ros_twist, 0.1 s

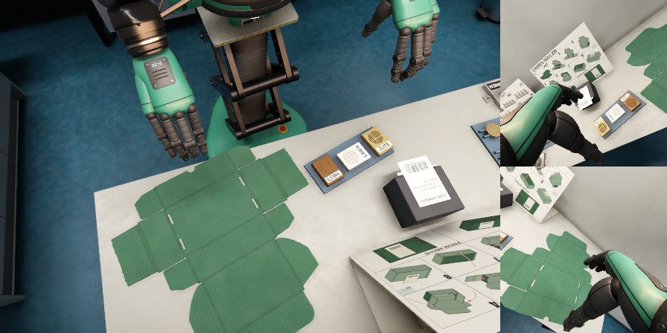R 449 -292 1126, 0 0 -100, 100 0 0, 96, tips 15 -12 123, 21 106 124, 4 106 125, -13 107 122, -28 104 102. L 457 92 1143, 0 -1 -100, -100 3 0, 96, tips 15 12 123, 21 -106 124, 4 -106 125, -13 -107 122, -28 -104 102. Base. Camera 752 -289 1565, -38 13 -92, 38 93 -2

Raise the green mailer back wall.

right_twist: {linear: {x: 0.000, y: 0.000, z: 0.000}, angular: {x: 0.00, y: 0.00, z: 0.00}}
right_gripper: {position: 0.096}
right_thumb: {thumb_x: 0.000, thumb_y: 0.000, thumb_z: 0.000}
right_index: {index_x: 0.000, index_y: 0.000, index_z: 0.000}
right_middle: {middle_x: 0.000, middle_y: 0.000, middle_z: 0.000}
right_ring: {ring_x: 0.000, ring_y: 0.000, ring_z: 0.000}
right_little: {little_x: 0.000, little_y: 0.000, little_z: 0.000}
left_twist: {linear: {x: 0.029, y: -0.025, z: -0.076}, angular: {x: -0.05, y: 0.05, z: -0.40}}
left_gripper: {position: 0.096}
left_thumb: {thumb_x: 0.000, thumb_y: 0.000, thumb_z: 0.000}
left_index: {index_x: 0.000, index_y: 0.000, index_z: 0.000}
left_middle: {middle_x: 0.000, middle_y: 0.000, middle_z: 0.000}
left_ring: {ring_x: 0.000, ring_y: 0.000, ring_z: 0.000}
left_little: {little_x: 0.000, little_y: 0.000, little_z: 0.000}
cmd_vel: {linear: {x: 0.000, y: 0.000}, angular: {z: 0.00}}
